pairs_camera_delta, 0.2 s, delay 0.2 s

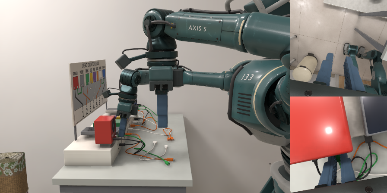R -86 136 1143, -16 97 16, 9 -14 99, 9. L 39 53 677, 3 99 14, 9 -15 99, 22. Base. Camera 392, -3 -99 -14

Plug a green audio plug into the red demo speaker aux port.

R: position x=-11 y=+0 z=+1 rotation rx=+0.0 ry=+0.0 rz=+0.4 grip=-9 | L: position x=+0 y=+0 z=+0 | base forward=+0 left=+0 turn_left=+0.0
